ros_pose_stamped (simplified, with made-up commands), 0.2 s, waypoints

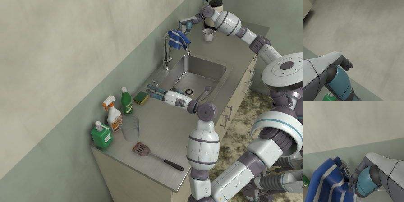R 887 -349 275, 1 73 -68, 100 -2 0, 0, tips 21 44 154, 29 61 154, 6 59 154. L 630 337 466, 84 -46 -30, -55 -72 -43, 119, tips 21 13 152, 30 -130 154, 6 -130 154. Camera 119 1133 1397, 41 -55 -73, -85 -52 -8
right_pose: {position: {x: 0.8868, y: -0.3489, z: 0.2745}, orientation: {x: -0.654, y: -0.642, z: -0.283, w: 0.282}}
right_gripper: {position: 0.0000}
right_thumb: {thumb_x: 0.0208, thumb_y: 0.0438, thumb_z: 0.1535}
right_index: {index_x: 0.0293, index_y: 0.0609, index_z: 0.1543}
right_middle: {middle_x: 0.0057, middle_y: 0.0588, middle_z: 0.1537}
left_pose: {position: {x: 0.6301, y: 0.3370, z: 0.4655}, orientation: {x: 0.712, y: -0.376, z: 0.593, w: 0.012}}
left_gripper: {position: 0.1190}
left_thumb: {thumb_x: 0.0214, thumb_y: 0.0135, thumb_z: 0.1519}
left_index: {index_x: 0.0299, index_y: -0.1296, index_z: 0.1536}
left_middle: {middle_x: 0.0058, middle_y: -0.1301, middle_z: 0.1545}

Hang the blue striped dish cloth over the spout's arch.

right_pose: {position: {x: 0.8869, y: -0.3494, z: 0.2740}, orientation: {x: -0.654, y: -0.642, z: -0.283, w: 0.282}}
right_thumb: {thumb_x: 0.0252, thumb_y: 0.0745, thumb_z: 0.1413}
right_index: {index_x: 0.0284, index_y: 0.0421, index_z: 0.1459}
right_middle: {middle_x: 0.0068, middle_y: 0.0524, middle_z: 0.1497}
left_pose: {position: {x: 0.6300, y: 0.3368, z: 0.4656}, orientation: {x: 0.712, y: -0.376, z: 0.593, w: 0.011}}
